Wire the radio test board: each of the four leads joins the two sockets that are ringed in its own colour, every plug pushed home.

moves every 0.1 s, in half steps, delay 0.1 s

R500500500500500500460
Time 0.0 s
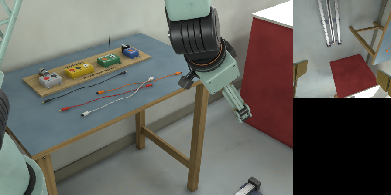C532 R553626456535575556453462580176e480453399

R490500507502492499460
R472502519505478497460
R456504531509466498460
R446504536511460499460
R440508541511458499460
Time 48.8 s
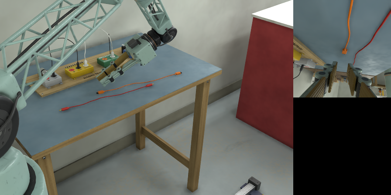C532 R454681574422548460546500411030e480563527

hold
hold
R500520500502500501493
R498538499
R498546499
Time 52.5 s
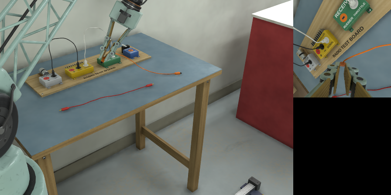C532 R453666606453586482588543478012e461534525

R496490549534478491500
R496490549534478491500
R496494549534478491500
R497496547532478490500
R496500544532478490500
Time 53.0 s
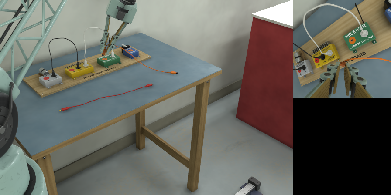C532 R452664619462593500592537513012e455525522

R496504543532478490500
R497506539532478490500
R498508537532476490500
R497512532532476490500
R496518530532476490500
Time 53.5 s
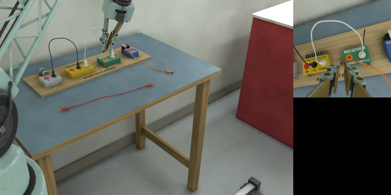C532 R451665629467593516589525539012e452521521

R498522522532476490500
R499526518531476488500
R499528512528478489500
R498528508524480488500
R501518504517486492500
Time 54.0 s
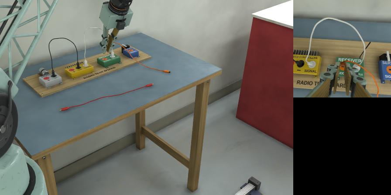C532 R451671634470590533579504561012e451519520

R500508500
hold
R500500500
R500502500
R500514500
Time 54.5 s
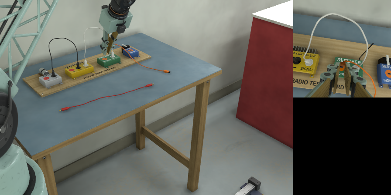C532 R451673634471589536576499565012e451519520

R500526500
R500528500
R500520500
R500514500
R500514500
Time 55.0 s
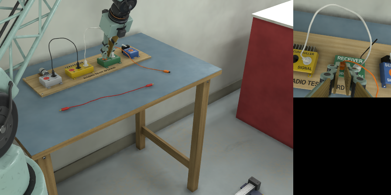C532 R451678634471589536576499565012e452522521

R500516500
R500520500
R500526500
R500530500
hold
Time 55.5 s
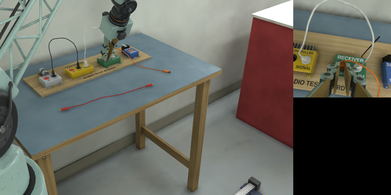C532 R451680634470588537576499565012e452524522

hold
R500524500
hold
hold
R500512500
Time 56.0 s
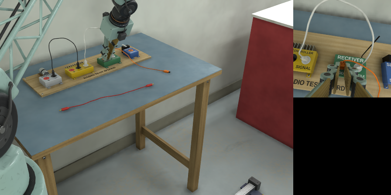C532 R451681634469588538576499565012e453524522

R500502500495502496510
R500500500497500497509
hold
hold
hold
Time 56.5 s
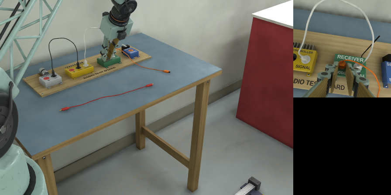C532 R451681634471588536576499565022e452523522

hold
hold
R506480495497500497500
R515460492491498493500
R531442486485494485500
R547442482481490480500
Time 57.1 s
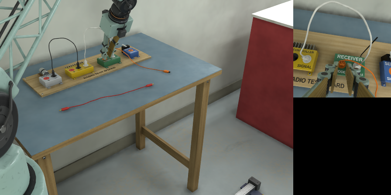C532 R452677633472590534576499565022e452521521

R561448482477488472500
R574456482476488468508
R580470483474490466500
R582480484474490466500
R581490486475490464500
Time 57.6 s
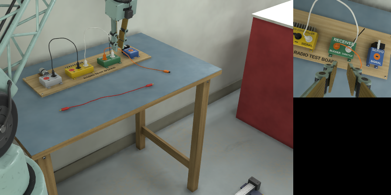C532 R467664629491598515569495573030e449518520

R580498490475490464500
R580506490475490464500
R579510492476490462500
R576516490476490462500
R573520492476490462500
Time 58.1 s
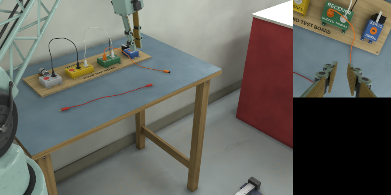C532 R488663626518598495560493580030e448529526

R571526493478492462500
R569528493478490460500
R564528493476490460500
R560530494476490462500
R553534497476490462500
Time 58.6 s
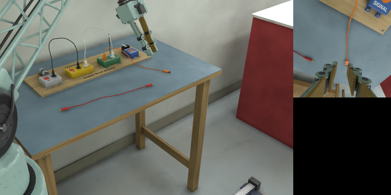C532 R506669624546586480550493586030e444548535

R549534495476490460500
R540536497476490460500
R532536497476488460500
R521534498478488462500
R513532499479490465500
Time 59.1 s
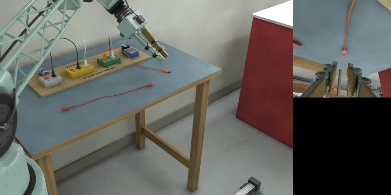C532 R518677623571564469542497591030e440575543

R506522500486494475500
R502512499
hold
R501502498499498498500
R500502500
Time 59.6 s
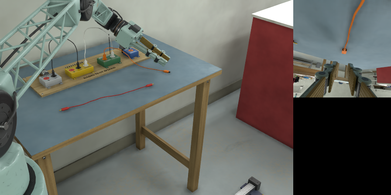C532 R519681623581548467537500593030e436590545

hold
hold
hold
R500520500500502500493
R499540502
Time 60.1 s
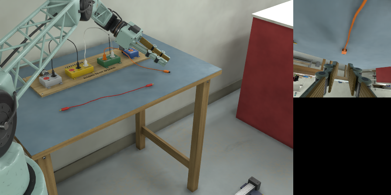C532 R519681623582548468537500593030e435590545

R501548502
R500538500
R500526500
R500518500
hold
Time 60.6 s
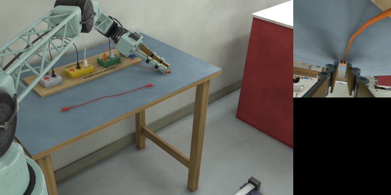C532 R519691623581547466538500593023e435601545

hold
hold
R500500500500500500477
hold
hold
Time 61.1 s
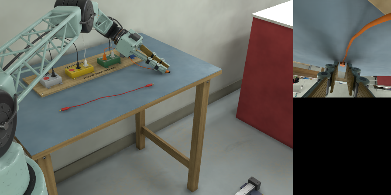C532 R519691623582547467538500593023e435601545

hold
hold
hold
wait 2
R498482501505502506500
R494462505507506510500
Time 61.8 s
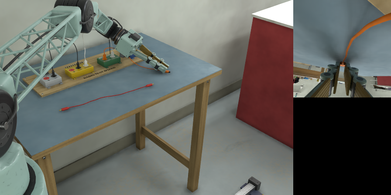C532 R519691623582547467538500593012e435601545

R488438507512508518500
R485428510512510522500
R477412516518510526500
R472404525521510529500
R465396534524510532500
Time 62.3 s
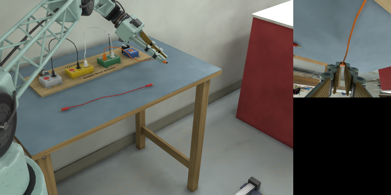C532 R516676626573561468543496590012e438582544

R462400539526510532500
R459404542528508533500
R456412546528506533500
R453420549528506533500
R452430553528506533500
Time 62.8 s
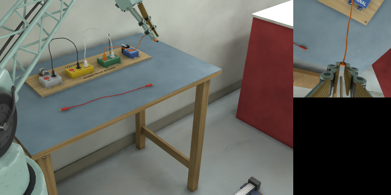C532 R505649637550585481552488585012e442555538

R452440553530506534500
R452450553530506534500
R453462553530504534500
R453474553528504533500
R457492550527506535500
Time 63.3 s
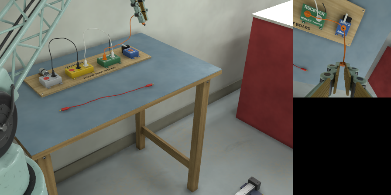C532 R493636648527596499559484579012e445546534

R460506547527506537500
R465526542526506539500
R471544537526508539500
R475570528524508538500
R484590520522508538500
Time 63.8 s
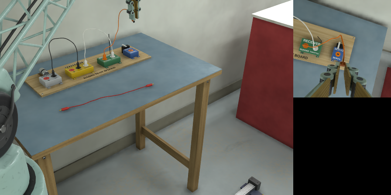C532 R483639659499598518569488572012e453543531

R493602510521508535500
R502604501516508532500
R506594493514506525500
R506582493510504517500
R505562491507504512500
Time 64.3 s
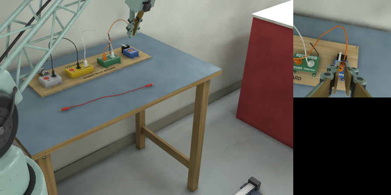C532 R481663662475591532575497566012e465547529

R504548493504502507500
R504526495503502505500
R502508499
hold
hold
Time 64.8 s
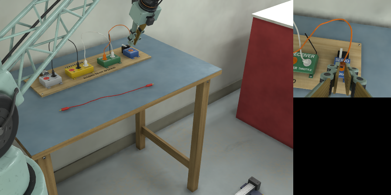C532 R482673660469588537577500564012e469551529

hold
hold
R500514500
R500526500
R499530502
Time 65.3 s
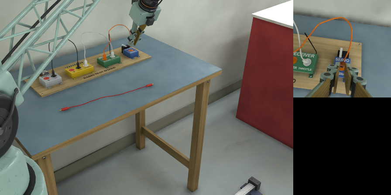C532 R482674660470588536577500564012e469551529

R500520500
R501514498
R500514500
R500518500
R500522500
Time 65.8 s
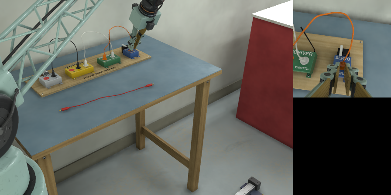C532 R482679661469588537577500564012e469555530

R500530500
R500530500
R500524500
hold
hold
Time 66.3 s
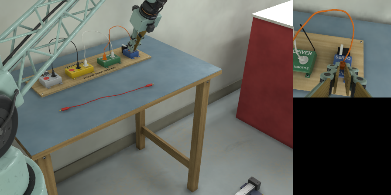C532 R482681660469587538577500564012e470556530

R500512500
R500502500497500497510
R500500500497500497509
hold
R499498502498500499500
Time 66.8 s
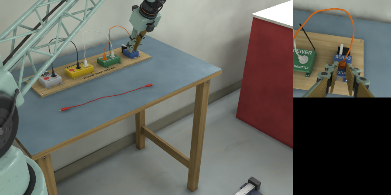C532 R482681660469588537577500564022e470555530

hold
R500500500
hold
hold
R500480492496504501500
R501460482491508502500
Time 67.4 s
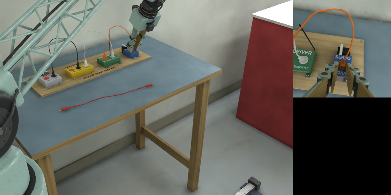C532 R482680660470588536577500564022e469556530

R494442463485514502500
R488446447476520504500
R478448433471522506500
R472454423467524507508
R464466415465524507500
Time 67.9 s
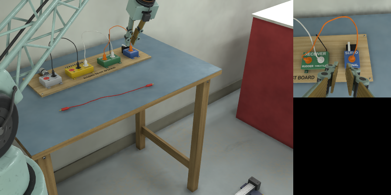C532 R479667648471592526586512550022e466541526

R459474411463524506500
R456484408462522508500
R452488405462522508500
R449496402462520508500
R447498402462520508500
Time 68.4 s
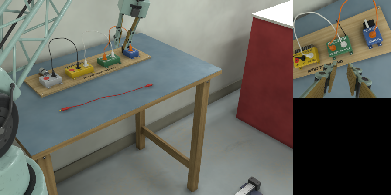C532 R468662625470595506593528524030e461527521

R447502402460520509500
R445506401460522509500
R444508399462522510500
R442510398462520510500
R443514400462520510500
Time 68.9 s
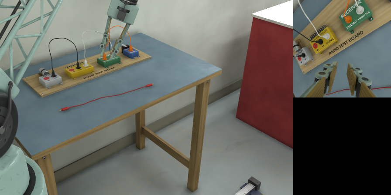C532 R455663599463592486593537495030e456519519

R443516402462520510500
R443516402462520510500
R444516405462520510500
R445520409462522510500
R448520412462522508500
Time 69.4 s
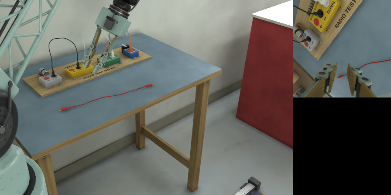C532 R439667572451581466585536463030e455518518

R453522418462522508500
R454522422462522508500
R458526428464522508500
R459526432464522508500
R463526440464522508500
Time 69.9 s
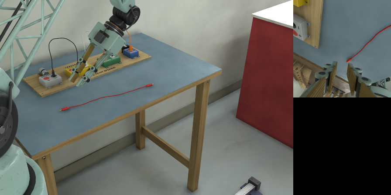C532 R428672554440567456575527439030e456522520

R467526447464524508500
R473528455464524508500
R481526465467524507500
R486528477467524507500
R490526485469522506500
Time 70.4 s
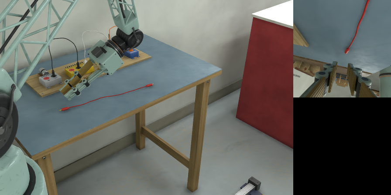C532 R421679542427550453559508419030e462534525

R496518493480514503500
R499506498493506502500
R500498500
hold
R500504500500500500490
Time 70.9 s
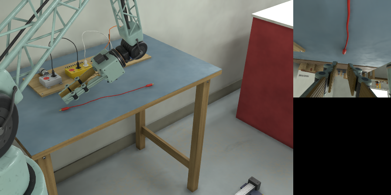C532 R420681541422543454551500414030e466542527

R500520500
R500540500
R500544500
R500538500
R500524500
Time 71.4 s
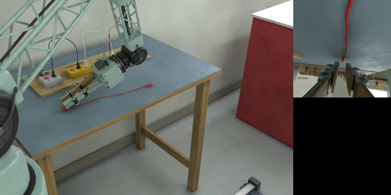C532 R421688541422542453551500414020e467548528

R500516500
R500506500
hold
hold
R500500500501502498490
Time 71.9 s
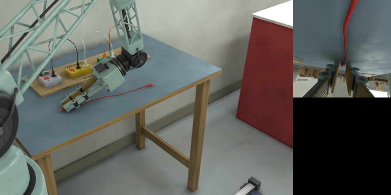C532 R420691541422542454551500414020e467551529

R500500500500502500490
R500500500500500500490
hold
R500500500500500500489
R500500500500500500500
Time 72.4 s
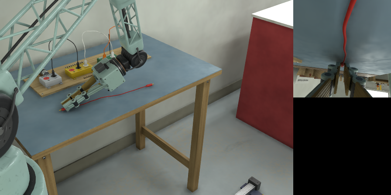C532 R420691541422543454551500414010e467550529

hold
R500500500
hold
hold
R497484503509496498500
R496466507520490497500
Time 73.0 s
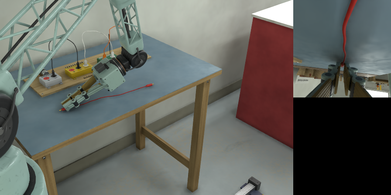C532 R421691541422543454551500414009e467550529

R492456512529484494500
R489458518531482492500
R483462522531480492500
R482466526533480493500
R482468526535480493500
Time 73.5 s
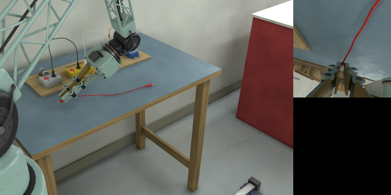C532 R418682544430556456561517423009e459532525

R480470527535480493500
R479470529533482493500
R479472531533482493500
R479472531535482493500
R479474531535480493500
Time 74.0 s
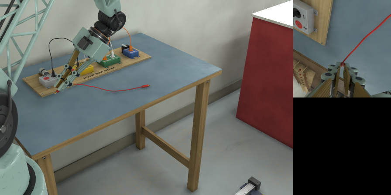C532 R413674552440572465575534443009e447515519

R478476533533480493500
R477478535533480493500
R476480535533482495500
R475480537535482493500
R476482535535480493500
